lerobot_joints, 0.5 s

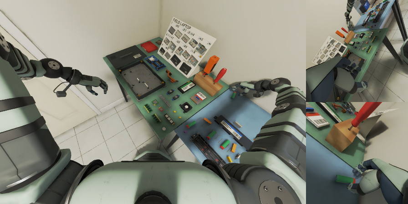R joints 94 54 8 28 -37 -47 -43, 547 -581 46, 0 0 -100, 94 34 0, 28, tips 12 19 104, 20 60 105, 6 60 105, -8 34 56. L joints 143 7 -39 105 -67 -30 -66, 445 273 180, 0 0 -100, -34 94 0, 30, tips 12 -18 104, 18 -61 105, 3 -61 105, -10 -61 102. Torso joints 688. Base. Head 0 58. Camera 123 -2 607, 53 0 -85, 0 -100 0
{"right_j1.pos": 94.3, "right_j2.pos": 53.7, "right_j3.pos": 7.8, "right_j4.pos": 27.6, "right_j5.pos": -37.3, "right_j6.pos": -47.3, "right_j7.pos": -42.9, "right_grip.pos": 35, "right_thumb_x.pos": 12.4, "right_thumb_y.pos": 19.3, "right_thumb_z.pos": 104.4, "right_index_x.pos": 20.1, "right_index_y.pos": 59.8, "right_index_z.pos": 105.2, "right_middle_x.pos": 5.6, "right_middle_y.pos": 59.7, "right_middle_z.pos": 105.4, "right_ring_x.pos": -8.1, "right_ring_y.pos": 33.5, "right_ring_z.pos": 55.6, "left_j1.pos": 142.8, "left_j2.pos": 7.5, "left_j3.pos": -39.4, "left_j4.pos": 105.1, "left_j5.pos": -67.5, "left_j6.pos": -30.4, "left_j7.pos": -65.5, "left_grip.pos": 37, "left_thumb_x.pos": 12.0, "left_thumb_y.pos": -18.0, "left_thumb_z.pos": 104.3, "left_index_x.pos": 18.1, "left_index_y.pos": -60.5, "left_index_z.pos": 105.3, "left_middle_x.pos": 3.5, "left_middle_y.pos": -60.8, "left_middle_z.pos": 105.0, "left_ring_x.pos": -10.5, "left_ring_y.pos": -61.3, "left_ring_z.pos": 102.2, "t1.pos": 688.5, "forward.pos": 0.0, "left.pos": 0.0, "turn_left.pos": 0.0, "pan.pos": -0.1, "tilt.pos": 58.1}

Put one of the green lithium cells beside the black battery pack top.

{"right_j1.pos": 93.8, "right_j2.pos": 53.7, "right_j3.pos": 8.5, "right_j4.pos": 27.3, "right_j5.pos": -37.0, "right_j6.pos": -47.4, "right_j7.pos": -43.2, "right_grip.pos": 53, "right_thumb_x.pos": 12.4, "right_thumb_y.pos": 12.5, "right_thumb_z.pos": 104.4, "right_index_x.pos": 20.1, "right_index_y.pos": 66.1, "right_index_z.pos": 105.2, "right_middle_x.pos": 5.6, "right_middle_y.pos": 66.3, "right_middle_z.pos": 105.4, "right_ring_x.pos": -8.1, "right_ring_y.pos": 33.5, "right_ring_z.pos": 55.7, "left_j1.pos": 142.8, "left_j2.pos": 7.5, "left_j3.pos": -39.4, "left_j4.pos": 105.1, "left_j5.pos": -67.5, "left_j6.pos": -30.4, "left_j7.pos": -65.5, "left_grip.pos": 38, "left_thumb_x.pos": 12.1, "left_thumb_y.pos": -17.8, "left_thumb_z.pos": 104.3, "left_index_x.pos": 18.0, "left_index_y.pos": -60.5, "left_index_z.pos": 105.3, "left_middle_x.pos": 3.5, "left_middle_y.pos": -60.8, "left_middle_z.pos": 105.1, "left_ring_x.pos": -10.5, "left_ring_y.pos": -61.1, "left_ring_z.pos": 102.2, "t1.pos": 688.4, "forward.pos": 0.1, "left.pos": -0.1, "turn_left.pos": 0.0, "pan.pos": -0.1, "tilt.pos": 58.1}
